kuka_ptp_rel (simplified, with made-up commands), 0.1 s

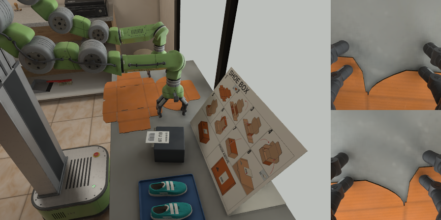R joints -3 34 34 17 144 108 -32, 634 -180 19, -6 -3 -100, -100 1 6, 94, tips 18 -55 146, 18 55 147, -18 55 147, -18 -55 146. L joints -1 35 20 38 138 119 -38, 629 191 19, -6 3 -100, 100 3 -6, 94, tips 18 55 146, 18 -55 147, -18 -55 147, -18 55 147. Torso joints 710. Base. Camera 483 -938 658, 12 77 -63, 98 -18 -2

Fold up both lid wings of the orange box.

R: PTP_REL {A1 -0.09, A2 -1.00, A3 0.73, A4 2.44, A5 -1.21, A6 3.20, A7 -1.73}
L: PTP_REL {A1 0.17, A2 -0.78, A3 1.58, A4 0.62, A5 -0.26, A6 2.08, A7 -1.09}
L: GRIP(93.9)
SET_torso({t1 -0.9})
